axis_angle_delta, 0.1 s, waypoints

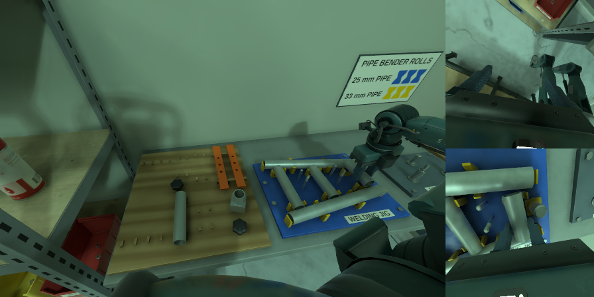R 265 -598 67, -4 -14 -99, -25 -96 14, 32. L 201 421 175, 0 0 -100, 8 -100 0, 110. Base. Head -24 40. Camera 107 -35 490, 70 -31 -64, -41 -91 0

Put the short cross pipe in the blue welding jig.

right position: -0.1 -0.3 -1.6; rotation: 0.76 0.02 -0.65 0.8; gripper: 2.2
left position: 0.0 0.0 0.0
base: 0.0 0.0 0.0
